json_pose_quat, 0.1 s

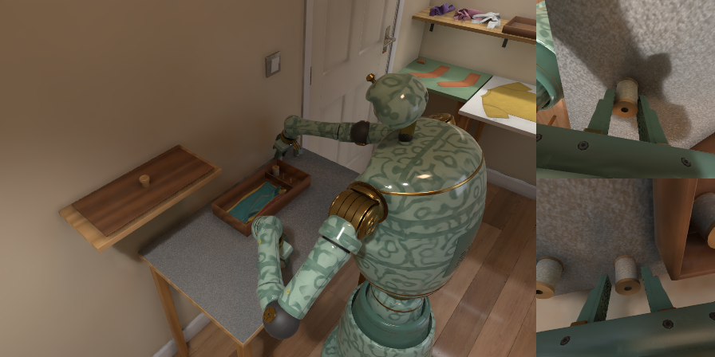R 719 -213 35, 38 0 -92, 0 100 -1, 40. L 325 229 34, -2 -32 -95, 100 0 -2, 29. Base. Camera -253 897 1106, 53 -56 -63, -74 -67 -3
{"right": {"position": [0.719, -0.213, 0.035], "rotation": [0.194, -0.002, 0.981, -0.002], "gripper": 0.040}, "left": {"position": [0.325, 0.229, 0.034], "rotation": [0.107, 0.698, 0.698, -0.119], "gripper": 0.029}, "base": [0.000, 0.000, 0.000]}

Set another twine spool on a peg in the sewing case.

{"right": {"position": [0.719, -0.213, 0.034], "gripper": 0.035}, "left": {"gripper": 0.024}}
